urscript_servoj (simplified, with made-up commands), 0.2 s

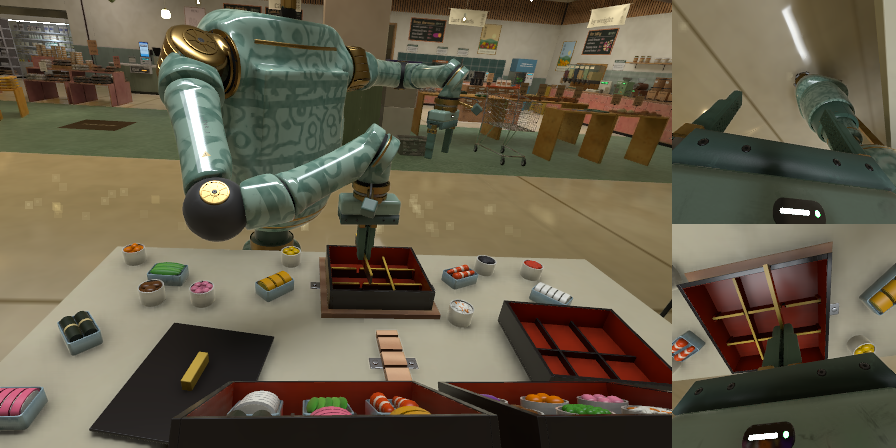R joints 55 27 -67 116 107 -134 -9, 374 -92 92, 0 1 -100, -70 -71 -1, 3. L joints 117 98 -110 135 127 -114 76, 291 399 209, -1 0 -100, 0 -100 0, 110. Torso joints 357. Base. Camera 707 -640 447, -54 73 -42, 78 62 7
right: servoj([0.9608, 0.4791, -1.1641, 2.0287, 1.8720, -2.3338, -0.1599])
right: rq_move(249)
left: servoj([2.0479, 1.7020, -1.9130, 2.3647, 2.2202, -1.9936, 1.3298])
left: rq_move(0)
set_torso([0.357])
set_base([0.000, 0.000, 0.0000])

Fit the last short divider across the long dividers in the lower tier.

right: servoj([0.9565, 0.4713, -1.1842, 2.0335, 1.8504, -2.3202, -0.0945])
right: rq_move(255)
set_base([0.000, 0.000, 0.0002])
